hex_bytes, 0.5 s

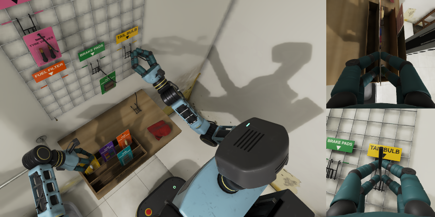R -18 622 599, -70 -48 52, 67 -20 72, 0, tips 19 -5 130, 19 8 130, -19 9 131, -19 -8 131. L -185 921 254, 60 78 20, 64 -31 -70, 0, tips 19 5 130, 19 -7 130, -19 -7 130, -19 5 130. Base. Camera 1818, 12 86 50, 99 -14 0

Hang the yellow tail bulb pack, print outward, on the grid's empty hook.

800800800800800800FFF800800800800800800800800800800800800800800800800800800FFE800800800800800800800800800800800800800800800
